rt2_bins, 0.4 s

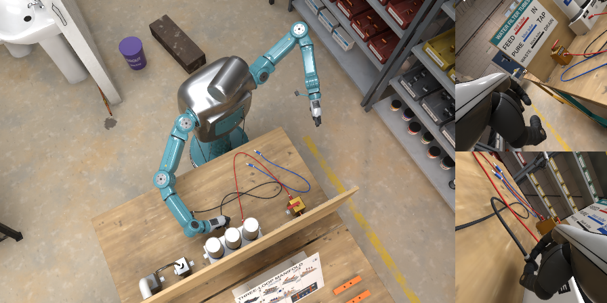R 595 -371 48, 28 21 -94, 16 95 26, 1, tips 17 34 106, 19 57 108, 6 45 63. L 478 339 179, 36 -5 -93, -81 47 -34, 14, tips 18 -27 106, 17 -67 108, 6 -43 74. Base. Camera 909 -511 1897, -32 20 -93, 60 80 -3

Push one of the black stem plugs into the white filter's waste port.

0 140 126 128 128 127 129 255 128 126 129 128 130 130 128 128 128 128 128 128 128 128 128 219 128 128 128 128 128 128 128 128 128 128 128 128
